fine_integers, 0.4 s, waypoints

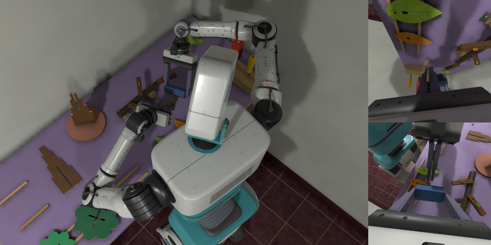R 419 -157 174, -35 37 -86, 88 44 -18, 89. L 380 -98 152, 25 -74 -62, 88 44 -17, 3. Base. Camera -269 353 1422, 38 -31 -87, -60 -80 2
41893,-15675,17425,-14310,-21894,-1618,8885,38025,-9785,15190,11598,20640,-7640,282,0,0,0

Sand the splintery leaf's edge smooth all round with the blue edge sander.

41528,-15069,17491,-14225,-21762,-1655,7892,38191,-10036,15272,11401,20530,-7761,38,-2,5,1
